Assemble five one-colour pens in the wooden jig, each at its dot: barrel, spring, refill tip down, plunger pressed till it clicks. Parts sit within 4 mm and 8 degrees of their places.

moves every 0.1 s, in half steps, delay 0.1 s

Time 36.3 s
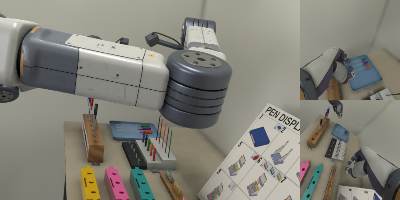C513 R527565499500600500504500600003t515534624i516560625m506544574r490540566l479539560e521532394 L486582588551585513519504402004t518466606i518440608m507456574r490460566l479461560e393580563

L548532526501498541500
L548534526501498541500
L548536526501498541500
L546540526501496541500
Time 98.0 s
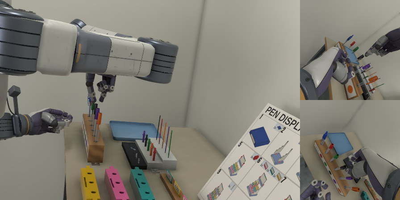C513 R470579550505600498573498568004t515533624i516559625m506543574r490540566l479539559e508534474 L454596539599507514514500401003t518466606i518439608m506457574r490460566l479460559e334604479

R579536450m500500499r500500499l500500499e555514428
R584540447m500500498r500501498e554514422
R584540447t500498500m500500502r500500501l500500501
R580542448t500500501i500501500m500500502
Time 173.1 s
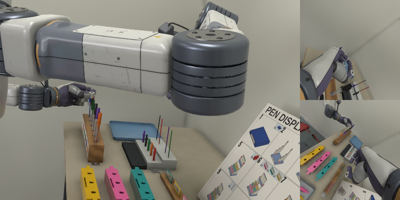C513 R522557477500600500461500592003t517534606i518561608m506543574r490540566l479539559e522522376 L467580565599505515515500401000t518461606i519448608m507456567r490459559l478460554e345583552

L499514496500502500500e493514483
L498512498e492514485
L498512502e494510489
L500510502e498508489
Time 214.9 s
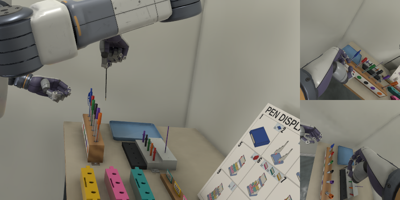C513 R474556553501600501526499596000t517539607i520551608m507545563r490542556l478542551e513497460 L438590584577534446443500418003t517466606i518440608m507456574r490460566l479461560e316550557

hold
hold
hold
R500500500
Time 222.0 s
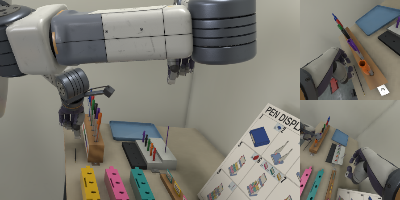C513 R521552502500600500503500600003t518534606i518560608m506544574r490540566l479539560e528509396 L459611537508600501521500402003t517466606i518440608m507456574r490460566l479461560e401548566

hold
hold
hold
L500500500
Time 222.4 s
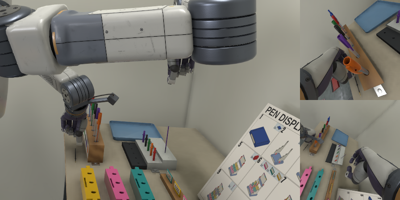C513 R521552502500600500503500600003t518534606i518560608m506544574r490540566l479539560e528509396 L460614537505600501522500402003t517466606i518440608m507456574r490460566l479461560e403549564

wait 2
L500512500
L502524500
L502530500
L502528502
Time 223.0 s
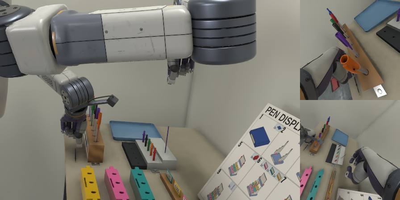C513 R521552502500600500503500600003t518534606i518560608m506544574r490540566l479539560e528509396 L460616537505600501522500402003t517466606i518440608m507456574r490460566l479461560e403551564

L500524502
L500518500
L496510499
L490502496500502500500
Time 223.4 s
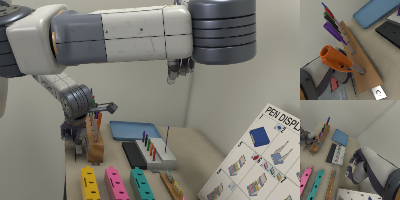C513 R521552502500600500503500600003t518534606i518560608m506544574r490540566l479539560e528509396 L460621537505600501522500402003t517466606i518440608m507456574r490460566l479461560e403553563

L487500496
L487500496
L488500496500502500500
L488500496
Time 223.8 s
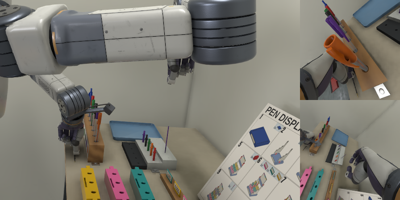C513 R521552502500600500503500600003t518534606i518560608m506544574r490540566l479539560e528509396 L458622536505600501521500402003t517466606i518440608m507456574r490460566l479461560e402554563

L488500496500502500500
L487500496500502500500
L487500496
L488500496500502500500
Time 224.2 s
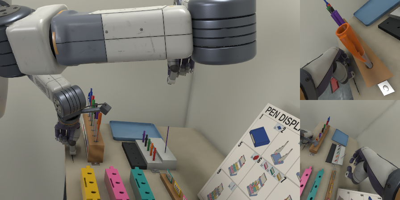C513 R521552502500600500503500600003t518534606i518560608m506544574r490540566l479539560e528509396 L456622535505600501520500402003t517466606i518440608m507456574r490460566l479461560e400554564

L494492499500506500500
L498484500500508500500e499482508
L502478500500510500500
L504478501500510500500
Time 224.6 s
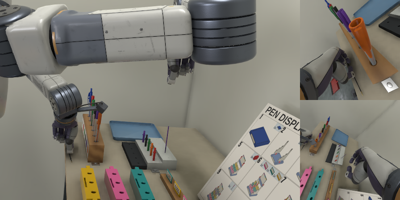C513 R521552502500600500503500600003t518534606i518560608m506544574r490540566l479539560e528509396 L454620535505600501516500401003t517466606i518440608m507456574r490460566l479461560e399552565

L504480501500510500500
L502482500500510500500
L502488500
hold
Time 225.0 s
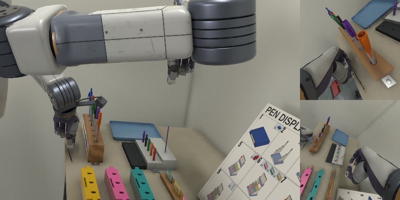C513 R521552502500600500503500600003t518534606i518560608m506544574r490540566l479539560e528509396 L455616535506600501509500400003t517466606i518440608m507456574r490460566l479461560e399549566

hold
hold
hold
L498498498500506500500
L499496496500514500500
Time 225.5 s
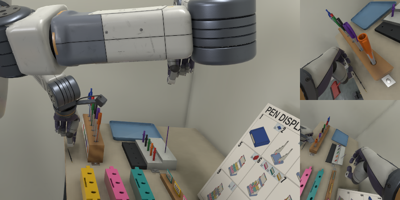C513 R521552502500600500503500600003t518534606i518560608m506544574r490540566l479539560e528509396 L455615535505600501508500400003t517466606i518440608m507456574r490460566l479461560e399549567

L497496495502520500500
L497496493502522500500
L497494493502522502500
L497494493502522502500e497478508
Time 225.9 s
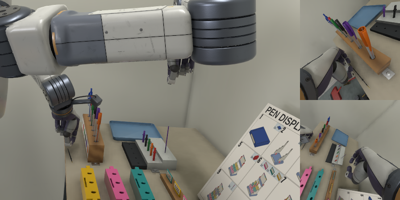C513 R521552502500600500503500600003t518534606i518560608m506544574r490540566l479539560e528509396 L454615534505600501495501400003t517466606i518440608m507456574r490460566l479461560e398547568

L497494493502522500500
L497494493502522500500
L495494493502522500500
L495494493502524500500
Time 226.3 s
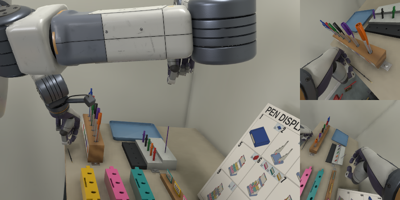C513 R521552502500600500503500600003t518534606i518560608m506544574r490540566l479539560e528509396 L454613533505600501480502402003t517466606i518440608m507456574r490460566l479461560e397543569

L497494493502524500500
L497494493502522500500
L497496493504522501500
L499498494504522501500
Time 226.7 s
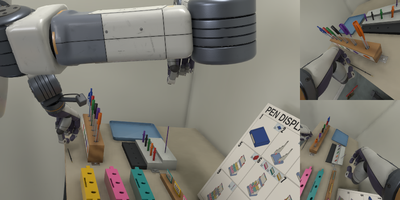C513 R521552502500600500503500600003t518534606i518560608m506544574r490540566l479539560e528509396 L453612531505600502466504406003t517466606i518440608m507456574r490460566l479461560e395541570

L503500494502522500500
L503502494502522500500e495484505
L505502495502524500500
L505502495502524500500
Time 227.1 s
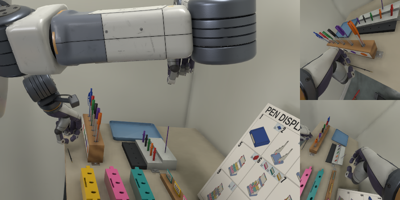C513 R521552502500600500503500600003t518534606i518560608m506544574r490540566l479539560e528509396 L453612530505600504450506414003t517466606i518440608m507456574r490460566l479461560e394539571

L505502495502522500500
L503502494502522500500
L503504494502522500500
L503502494502522498500e491486507
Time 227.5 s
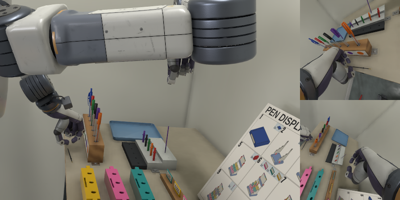C513 R521552502500600500503500600003t518534606i518560608m506544574r490540566l479539560e528509396 L454613529505600504437507423003t517466606i518440608m507456574r490460566l479461560e392537572

L503502494502522498500
L505502495502522498500
L503502496502520500500
L502502498502516500500
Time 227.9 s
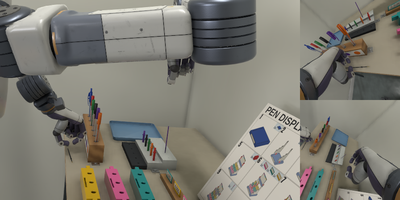C513 R521552502500600500503500600003t518534606i518560608m506544574r490540566l479539560e528509396 L455613528506600505426508433003t517466606i518440608m507456574r490460566l479461560e391534573

hold
hold
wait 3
L500512498
L501524496
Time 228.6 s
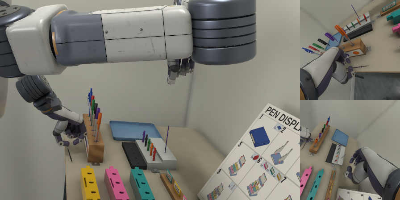C513 R521552502500600500503500600003t518534606i518560608m506544574r490540566l479539560e528509396 L455613528507600506422509437003t517466606i518440608m507456574r490460566l479461560e390534573

L501532496e509518495
L501530496e509516495
L500524498e505514497
L500518498e502512498
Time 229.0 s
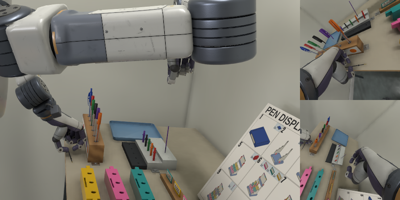C513 R521552502500600500503500600003t518534606i518560608m506544574r490540566l479539560e528509396 L455619527507600505422509437003t517466606i518440608m507456574r490460566l479461560e391537572

L500510500
hold
hold
hold
hold
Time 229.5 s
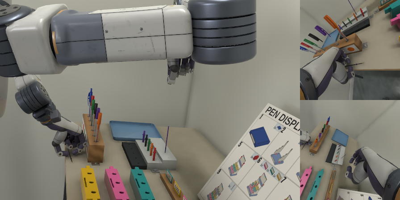C513 R521552502500600500503500600003t518534606i518560608m506544574r490540566l479539560e528509396 L455621527507600505422509437003t517466606i518440608m507456574r490460566l479461560e392539572

hold
L500502500
hold
L500504500
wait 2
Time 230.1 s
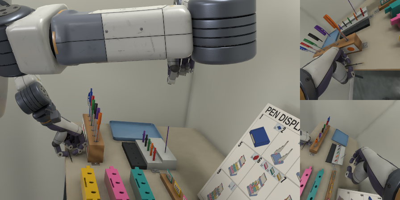C513 R521552502500600500503500600003t518534606i518560608m506544574r490540566l479539560e528509396 L455621527507600506422509437003t517466606i518440608m507456574r490460566l479461560e392539572

hold
Lt500496500i500505500
hold
Li500505500
Lt500498500i500505500
Li501505500
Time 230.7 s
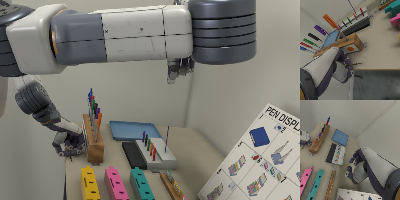C513 R521552502500600500503500600003t518534606i518560608m506544574r490540566l479539560e528509396 L455622527507600505422509437000t517463606i519444608m507456574r490460566l479461560e392539572

Lt500498500
L500502500t500497500
Lt500499499i500502499m500500499
Lt500498498i500503498m500500497r500500497l500500498
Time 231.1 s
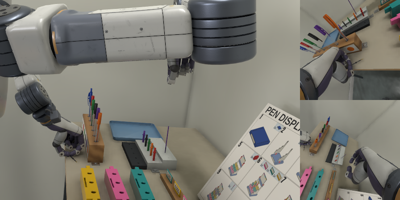C513 R521552502500600500503500600003t518534606i518560608m506544574r490540566l479539560e528509396 L455622527507600506422509437000t517461607i519448608m507456574r490460566l479461560e392539572

Lt501498498l501500497
Lt501497499i501504498m500500497r500500497
Lm500500497r500500497l501500497
hold
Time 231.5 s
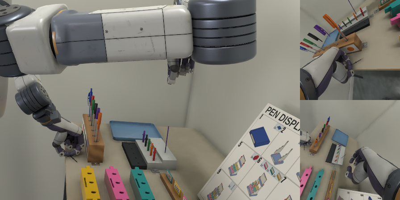C513 R521552502500600500503500600003t518534606i518560608m506544574r490540566l479539560e528509396 L455622527507600505422509437000t518461606i519448608m507456571r490460563l479461557e392539572

Lm500500497r500500497
Lm500500497r500499498l500499499
hold
hold
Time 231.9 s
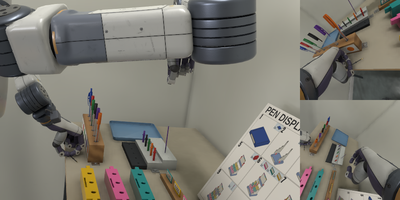C513 R521552502500600500503500600003t518534606i518560608m506544574r490540566l479539560e528509396 L455622527507600505423509437000t518461606i519448608m507456567r491459560l479460555e392539572

Lr499499499l500499499
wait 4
L500496500
L500492500
L502488500
L500486500
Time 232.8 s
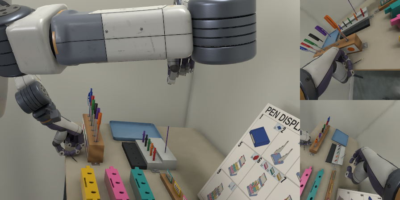C513 R521552502500600500503500600003t518534606i518560608m506544574r490540566l479539560e528509396 L455621527507600505423509437000t518461606i519449608m507456567r490458559l479459554e391539572

L500486500
L500488500
L500492500
hold
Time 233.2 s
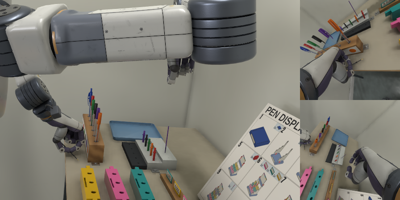C513 R521552502500600500503500600003t518534606i518560608m506544574r490540566l479539560e528509396 L455618527507600506422509437000t518461607i520449608m507456567r490458559l479459554e391537572

hold
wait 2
L496480499500502500500
L492458501500504502500e488464508
L493430505499508504500e480438513
